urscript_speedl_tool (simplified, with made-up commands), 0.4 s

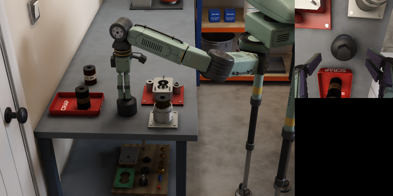R -113 809 1394, 0 100 0, -3 0 -100, 99. Base. Camera 916, -2 52 85, 100 4 0

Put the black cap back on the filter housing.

speedl(in_tool([-0.001, 0.001, 0.150, 0.00, 0.00, 0.00]), a=5)
rq_move(45)
set_base([0.000, 0.000, 0.000])
